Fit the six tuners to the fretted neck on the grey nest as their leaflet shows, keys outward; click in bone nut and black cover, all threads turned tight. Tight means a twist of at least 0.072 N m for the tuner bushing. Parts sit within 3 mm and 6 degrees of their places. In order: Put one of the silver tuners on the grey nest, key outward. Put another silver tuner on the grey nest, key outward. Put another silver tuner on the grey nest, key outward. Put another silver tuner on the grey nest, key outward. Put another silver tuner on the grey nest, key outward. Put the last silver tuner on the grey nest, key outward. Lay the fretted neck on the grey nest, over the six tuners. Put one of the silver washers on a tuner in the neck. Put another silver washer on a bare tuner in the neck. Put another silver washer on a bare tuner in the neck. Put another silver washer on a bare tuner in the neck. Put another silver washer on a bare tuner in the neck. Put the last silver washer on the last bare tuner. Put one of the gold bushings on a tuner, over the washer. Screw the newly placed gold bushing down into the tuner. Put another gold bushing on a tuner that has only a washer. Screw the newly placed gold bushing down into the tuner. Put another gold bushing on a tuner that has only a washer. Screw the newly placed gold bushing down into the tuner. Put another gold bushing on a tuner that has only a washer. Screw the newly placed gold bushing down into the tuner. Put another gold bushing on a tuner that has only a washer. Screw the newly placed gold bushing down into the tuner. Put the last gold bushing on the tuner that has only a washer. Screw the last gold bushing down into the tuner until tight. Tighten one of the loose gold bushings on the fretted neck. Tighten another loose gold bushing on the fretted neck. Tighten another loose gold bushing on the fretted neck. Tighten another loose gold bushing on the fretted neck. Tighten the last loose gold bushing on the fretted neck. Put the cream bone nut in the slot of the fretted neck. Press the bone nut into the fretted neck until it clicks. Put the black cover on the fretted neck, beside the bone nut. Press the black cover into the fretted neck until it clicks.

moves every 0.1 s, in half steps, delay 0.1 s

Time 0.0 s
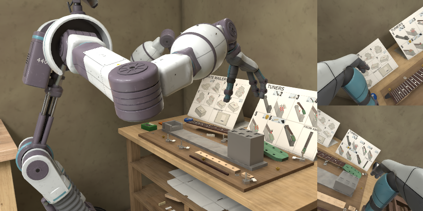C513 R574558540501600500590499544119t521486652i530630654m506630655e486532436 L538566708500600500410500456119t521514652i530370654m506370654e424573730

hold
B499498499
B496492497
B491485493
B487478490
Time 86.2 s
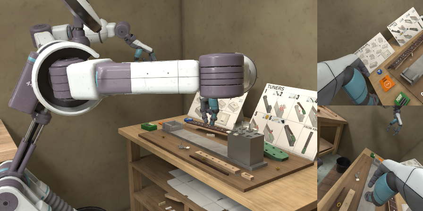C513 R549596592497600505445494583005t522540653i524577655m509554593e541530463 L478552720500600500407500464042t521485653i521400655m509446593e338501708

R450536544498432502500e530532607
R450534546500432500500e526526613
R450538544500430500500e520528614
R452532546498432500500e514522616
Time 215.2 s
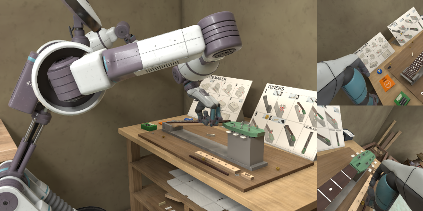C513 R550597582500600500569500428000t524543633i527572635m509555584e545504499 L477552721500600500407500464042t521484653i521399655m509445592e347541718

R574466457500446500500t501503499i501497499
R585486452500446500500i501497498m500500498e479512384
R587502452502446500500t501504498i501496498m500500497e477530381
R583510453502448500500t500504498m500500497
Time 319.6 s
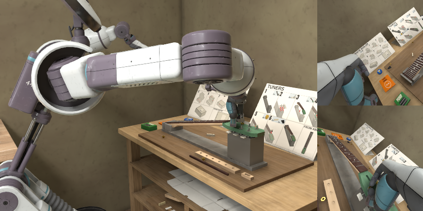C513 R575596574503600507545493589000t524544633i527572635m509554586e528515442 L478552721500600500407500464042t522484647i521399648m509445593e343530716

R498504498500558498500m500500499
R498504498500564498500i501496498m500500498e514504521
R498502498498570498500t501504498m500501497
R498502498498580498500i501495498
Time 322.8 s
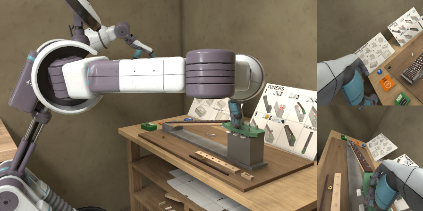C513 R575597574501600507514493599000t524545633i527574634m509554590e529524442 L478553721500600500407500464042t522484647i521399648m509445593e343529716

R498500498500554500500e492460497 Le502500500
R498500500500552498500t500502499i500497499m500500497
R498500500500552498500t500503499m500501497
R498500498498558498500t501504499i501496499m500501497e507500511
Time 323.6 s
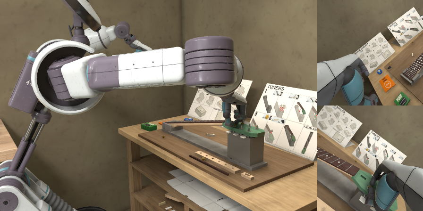C513 R574597573505600505583493555000t525546633i527574635m509555582e530518445 L478552721500600500407500464042t522484647i521399648m509445593e343529716

R496500502496596498500m500501498
R496500502496600498500t500506498e551490619
R498500502496602498500 Le500500500
R498500502494596499500t500504498i501496498
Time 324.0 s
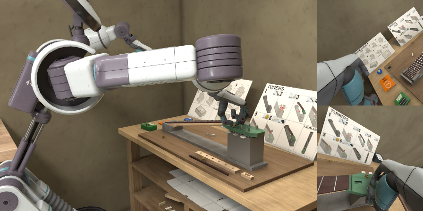C513 R574597573507600501599494490000t525546633i527574635m509556579e539518463 L478553721500600500407500464042t522484647i521399648m509445593e343530716

R498500502494560499500t500501499i500499499
R498502500496524500500t500500499i500501500
Rt500499500
Rt500499500i500502500
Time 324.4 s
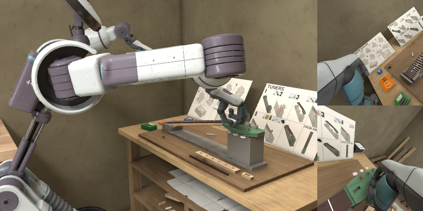C513 R573597573506600497585493447000t525545633i527574635m509556579e544518478 L478553721500600500407500464042t522484647i521399648m509445593e343529716

Rt500499500
R500502502498500500500t500499500i500501500
R500502502498490500500t500497500m500499506
R502502500500454500500m500498509
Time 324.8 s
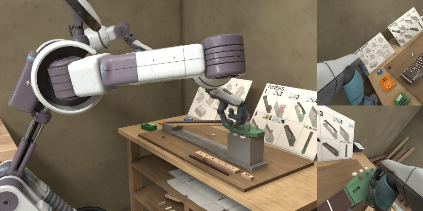C513 R573597573506600496584493447001t525544633i527575635m509556579e544518479 L478552721500600500407500464042t522484647i521399648m509445593e343529716

R504500496500416502500m500498509e470492407
R503498494502400502500t499499501m500500507
R502496496504398500500i499500501m500500505e451502379
R502500498504400500500
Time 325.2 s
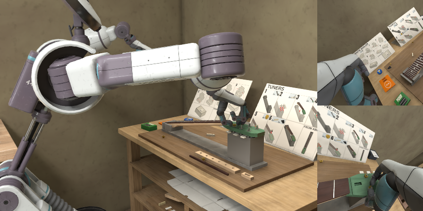C513 R574597573507600498600493494003t525542633i527576635m509554590e540517464 L478552721500600500407500464042t522484647i521399648m509445593e343529716

R504500500504404500500e453506403
R504502500504416502500e460490432 Le502500500
R504498500504426502500
R504496500504434502500e480484472 Le500502500
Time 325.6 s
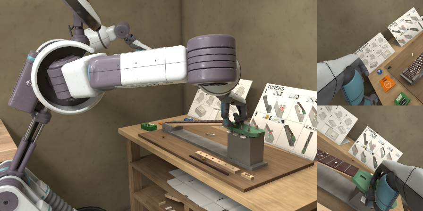C513 R574597573506600502581494559003t524541633i526576636m509554592e531517446 L478552721500600500407500464042t522484647i521399648m509445593e343529716

R504498500504442502500
R504498500504450502500
R504500500504452502500i500499500
R504500502502452502500t500504500i500496500
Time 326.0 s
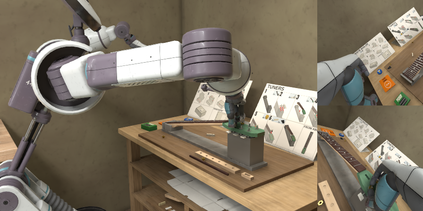C513 R575597574504600505548494587003t524541633i526576636m509554593e528514442 L478552721500600500407500464042t522484647i521399648m509445593e343529716

R504500502502450502500t500505500i501495500
R502498504502448502500t500505500i500500499
R502500504502456502500t500501499i500498499
R502500504502476502500t501502498i501496498m500500498
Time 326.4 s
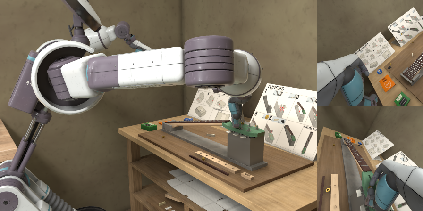C513 R575597574502600507514493599000t524544634i527574636m509554593e530519444 L478552721500600500407500464042t522484647i521399648m509445593e343529716

R500500504502502502500m500500496
R500500500500528502500t500503498
R500500498498544500500m500500496
R498500498498550500500e489458491
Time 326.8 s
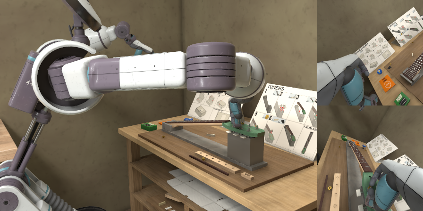C513 R575597574501600507512493599000t524543633i527572635m509554589e530521444 L478552721500600500407500464042t522484647i521399648m509445593e343529716

R498500498500550500500t500504499i500497499m500501497
R498500498500550498500e494470499
R498502498500548498500t501505498i500495498m500500497
R498502500500552498500t501506498m500500497
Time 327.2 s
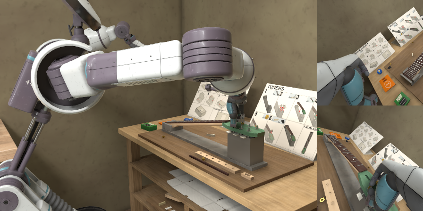C513 R575597574503600506547493588000t524544633i527572635m509555585e528513443 L478553721500600500407500464042t522484647i521399648m509445593e343529716

R498502500498558498500t501506497i501494497m500500496
R498502500498564498500t501507497i501493497e516508522
R498502500500572498500m500501497e524500542
R498502500498584498500
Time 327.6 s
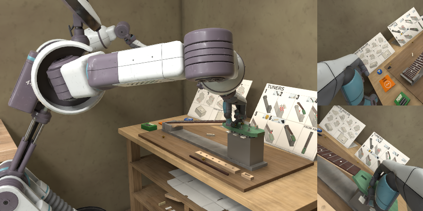C513 R575597573505600505579493561000t524544633i527572635m509555581e530514445 L478552721500600500407500464042t522484647i521399648m509445593e343529716

R498502500498592498500e544494590
R498502502496596498500
R498502504496600500500e547490621
R498502504496604500500
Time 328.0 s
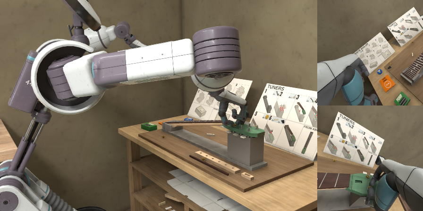C513 R574597573507600502600493501000t524544633i527572636m509556579e538514460 L478552721500600500407500464042t522484647i521399648m509445593e343529716

R496502504494582499500t501504498i501496498e533504605
R498502502494544499500t501500500i500500501
R500502500496492502500t500499500i500501500
R500502498496438502500e483494440
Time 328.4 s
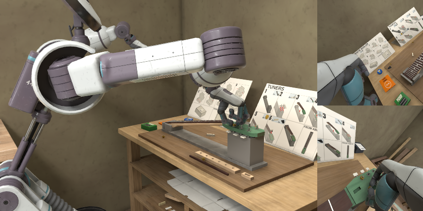C513 R574597573507600498585493448000t524544633i527572636m509556579e544514479 L478553721500600500407500464042t522484647i521399648m509445593e343529716

R502502496498406502500t501498500i500502499
R502502496500398502500e456500384 Le498496498
R502504496502398502500t500497500i499503500m500500501
R502498498502400502500e450506391
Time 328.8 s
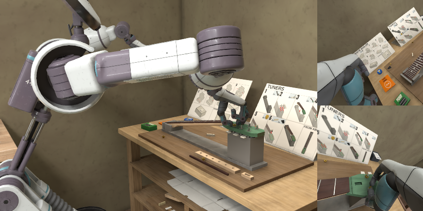C513 R574597573507600499600493502003t525542633i527574635m509556579e539513463 L478552721500600500407500464042t522484647i521399648m509445593e342528715

R504496498504408500500i500501500
R502500500504420502500t500501500m500499505e467490445
R504500500504430502500t500501500e477478468 Le502504502
R504498502504438502500m500499505
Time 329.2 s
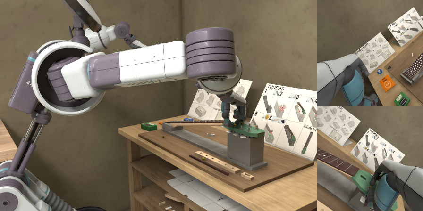C513 R574597573506600503578494563005t524540633i527576635m509555582e530513446 L478552720500600500407500464042t522484647i521399648m509445593e342528716

R502502500504446502500m500499506
R504500500502450502500m500500506
R504498500502452502500t500501500i500499500m500500506
R504498504502452502500t500505500i501495500e507546495
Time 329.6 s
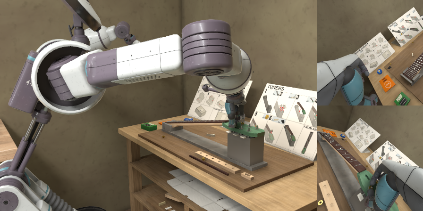C513 R575597574504600506546493589004t525541633i527576635m509554590e528510444 L478553721500600500407500464042t522484647i521399648m509445593e343529716

R502500504502450502500e511576495 Le500498500
R502504502502448502500t500499500i501495500e512580501
R502504502502460502500t500500499i500499499
Rt500503498i500497498m500500498
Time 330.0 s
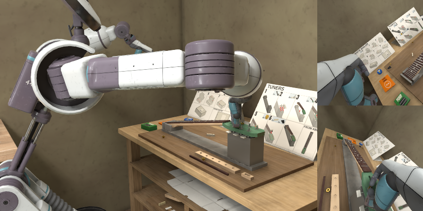C513 R575597574501600507511493599000t525543634i527572636m509554593e530522444 L478553720500600500407500464042t522484647i521399648m509445593e343529716

R500500500500508500500t500504498i500497498m500500496
R498500498500534500500t500504499
R500500498500548500500m500500496
R498500498500552500500t500504499m500500496
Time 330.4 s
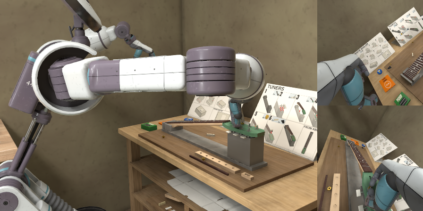C513 R575597574501600507515493599000t524543633i527571635m509554590e530523443 L478552721500600500407500464042t522484647i521399648m509445593e343530716

R498500498500550500500t500505498i501495498m500500496e492460497
R498500498500550498500m500500496
R498502498498550498500
R498502498498556498500t501507498i501493497m500500497e507502511
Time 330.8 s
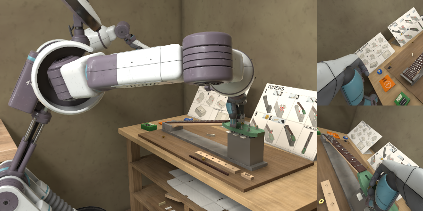C513 R575597574503600506550493587000t524543633i527571635m509554585e528516442 L478552721500600500407500464042t522484647i521399648m509445593e343529716

R498502500498562498500
R498502500500566498500t501507497m500501497e519504532
R498502500500576498500
R496502500498586498500e539498574
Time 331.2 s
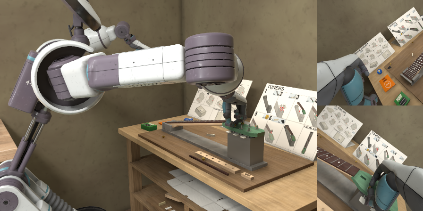C513 R575597573505600505582493557000t524544633i527571636m509555581e530517445 L478552721500600500407500464042t522484647i521399648m509445593e343529716

R496502502496594498500e547490597
R496502502496598500500m500501499e550488615
R496502504496602500500
R496502504494600499500t500505498i501494497m500500499e543504626
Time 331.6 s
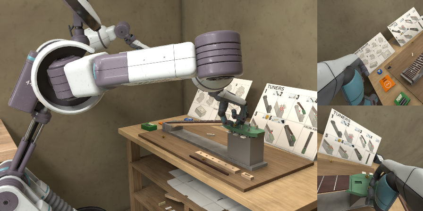C513 R574597573507600502600493493000t525544633i527571636m509556580e539516462 L478552721500600500407500464042t522484647i521399648m509445593e343529716

R498502504494568499500t500502499i500498499m500499500 Le498502500
R498502504494528499500t501500500i500501500m500499501
Rt501499500
R498504498t501498500i500501500
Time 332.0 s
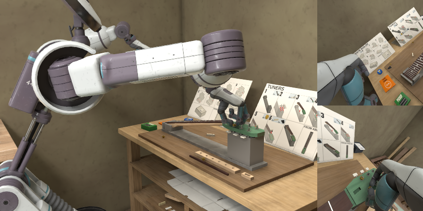C513 R574597574507600497585493447000t524544633i527572636m509555579e544516479 L478552721500600500407500464042t522484647i521399648m509445593e343529716

R500500498498500502500i500501500
R500502500t500497500i500503500
Rm500500501
Rt500499500m500499506
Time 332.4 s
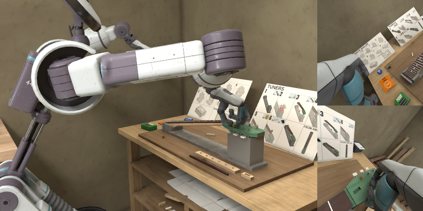C513 R574597573506600496584493447003t525542633i527574636m509555580e544516480 L478552721500600500407500464042t522484647i521399648m509445593e343529716

R498500500t499500500m500499509
Rm500499509
R498500500i500500499m500500506
hold
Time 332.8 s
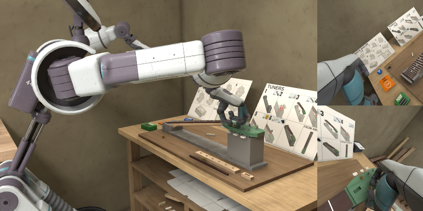C513 R573597573506600496584493447004t524540633i527575636m509554589e544516480 L478552721500600500407500464042t522484647i521399648m509445593e343529716

Rm499501502
hold
R500500500500480500500
R502500498500440500500
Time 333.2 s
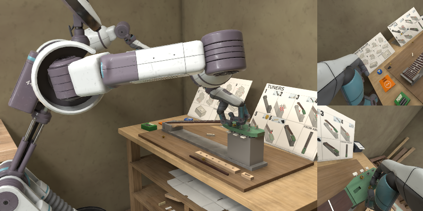C513 R573597573506600496585493448004t524540633i527575635m508554592e544516480 L478552721500600500407500464042t522484647i521399648m509445593e343529716

R502498496500410500500e467498395
R503496494502400502500
R503496494504398502500e449506379
R504500496504400502500
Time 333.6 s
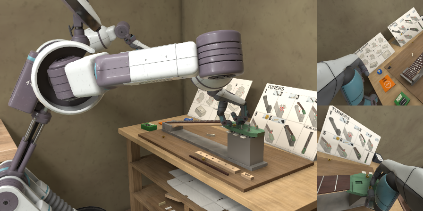C513 R574597573507600499599493509004t524540633i527575635m508555592e539516463 L478552721500600500407500464042t522484647i521399648m509445593e343529716

R504498500504406500500e454502411 Le500500500
R504498500504420500500e463488438
R504498500506430503500e473482461
R504498500504436502500
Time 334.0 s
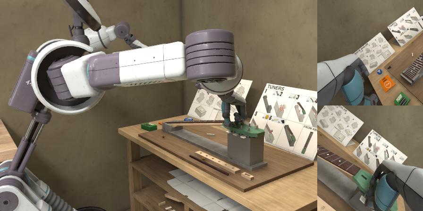C513 R574597573506600503574494567004t524540633i527576635m508555592e530515446 L478552721500600500407500464042t522484647i521399648m509445593e342529716

R504500498504444502500
R506498501504450502500
R506498501502452502500t500501500i500499500
R504498502502452500500t500505500i500496500e506526503
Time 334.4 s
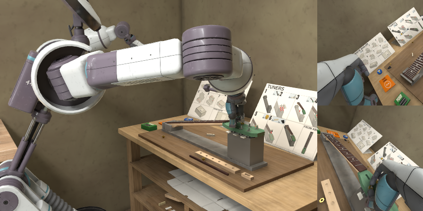C513 R575597574503600506542494591004t524541633i527576635m508555592e528513443 L478552721500600500407500464042t522484647i521399648m509445593e343529716

R502500504502450502500i500495500e508558499 Le502500500
R502502502502450502500t500504500i500495500e512574503
R502500502502460502500t500500499i500499499
Rt501502498i501498498m500500498
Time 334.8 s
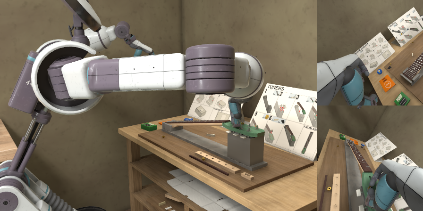C513 R575597574501600507508493599000t524544633i527572636m508555592e530523443 L478552721500600500407500464042t522484647i521399648m509445593e343529716

R500500502500508502500m501500496
R500500498500534500500t500504499i500497499
R500500498500548500500i500496499m500500496
R498500498500552498500t500505499m500500496
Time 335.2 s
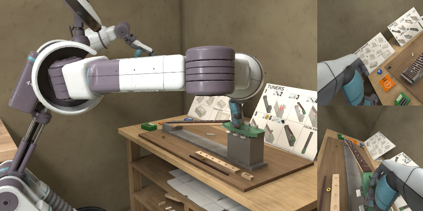C513 R575597574501600507519493598000t524544633i527572635m509555589e530523443 L478552721500600500407500464042t522484647i521399648m509445593e343530716

R498500498500552498500t500505498i501495498m500500496e492462497
R498502498500550498500t501506497i501494497m500500496e496466502
R498502500500550500500t501506497m500500496
R498502500498556500500t500507497i501493496m500500496
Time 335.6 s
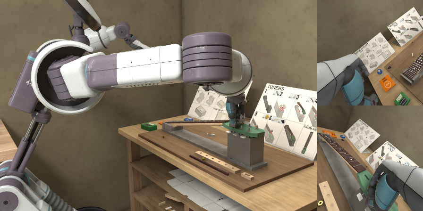C513 R575597574503600506554493584000t524544633i527572636m509555583e528516442 L478552721500600500407500464042t522484647i521399648m509445593e343529716

R498502498498562498500e512506517
R498500500498570496500m500501498
R498500500498580498500e531500553
R498500500498588498500
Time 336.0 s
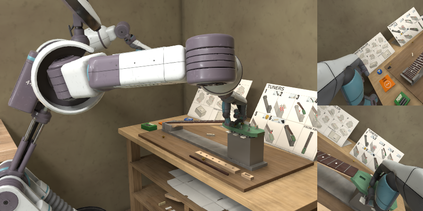C513 R575597573506600504587493550000t524544633i527572635m509555580e530517445 L478552721500600500407500464042t522484647i521399648m509445593e343529716

R498500502498594498500e547490597
R496500502496598498500
R498500502494602497500e548496629
R498500504494598499500t500505498i501494498 Le500500500
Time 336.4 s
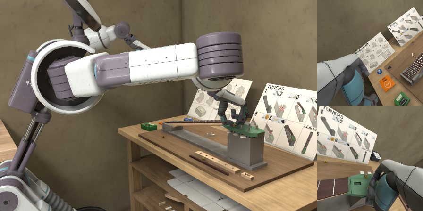C513 R574597573507600501598494483000t524544633i527572635m509556579e539517462 L478552721500600500407500464042t522484647i521399648m509445593e343529716

R498500502494564499500t500502499i500498499
R500500502496518500500t500499500i500501500
R500504498496464502500
R502500496498420502500t501498500i500501500e474496413
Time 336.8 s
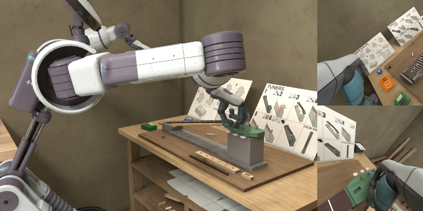C513 R574597573506600497587493452000t524544633i527572636m509556579e544517478 L478553721500600500407500464042t522484647i521399648m509445593e343529716

R502500496500400500500i500502500e460496386
R500500496502398500500t500498500i500502500
R502498498502400502500e452510387
R504500498502402502500i500501500m500499504e453508401
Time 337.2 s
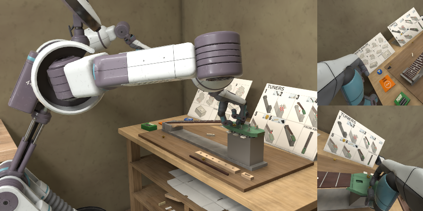C513 R574597573507600500598493520003t525542633i527574636m509556579e537516459 L478552721500600500407500464042t522484647i521399648m509445593e343529716

R504500500504412502500m500499508e460490430 Le500496498
R502500498506426503500m500498509e468482451
R502498500504434502500m500500507 Le502508502
R504496502504442500500m500500504
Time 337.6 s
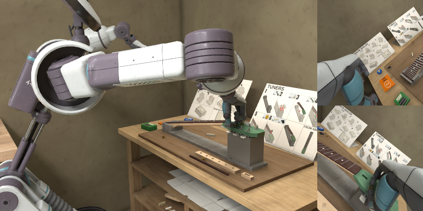C513 R575597573505600504569494572003t524541633i527575636m509554588e530515445 L478552721500600500407500464042t522484647i521399648m509445593e342528716

R504502500504448502500m500501503
R504498500502450502500m500500502e498496498
R504500502502450502500t500504500i500496500m500500502
R502498504502450502500t500505500i500495500e510548499
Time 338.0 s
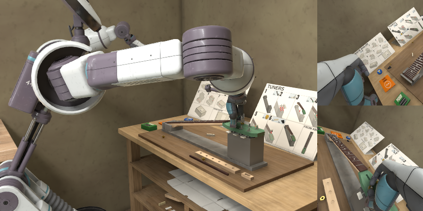C513 R575597574503600506537493593003t524541633i527575636m509554592e528513443 L478552721500600500407500464042t522484647i521399648m509445593e343530716

R502498504502450502500i501495500e510576499
R502502502502454502500t500499500i500498500 Le500498500
R502502502502472502500t500502499i500497498m500500499e507532507
R500500502502496502500t500503498i500496497m500500497
